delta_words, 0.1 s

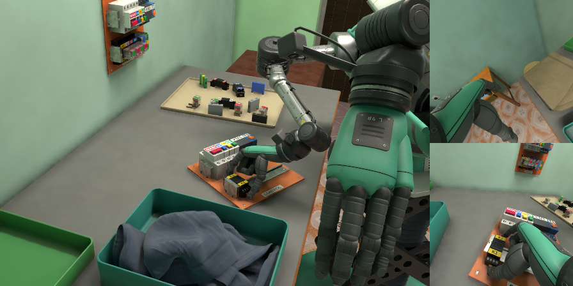R 88 604 837, -41 88 -24, -63 -8 77, 46, tips 18 4 124, 14 88 125, 6 44 65, -10 42 58, -22 41 53. L 143 302 339, 1 100 -1, 34 1 94, 96, tips 15 12 123, 21 -106 124, 4 -106 125, -13 -107 122, -28 -104 102. Base. Camera 628, 2 50 86, 100 -4 0

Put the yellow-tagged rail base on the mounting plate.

R up 2 tipright 1 close 3t500500500i500500500m500500500r500500501l500500500 L right 0 B500500500
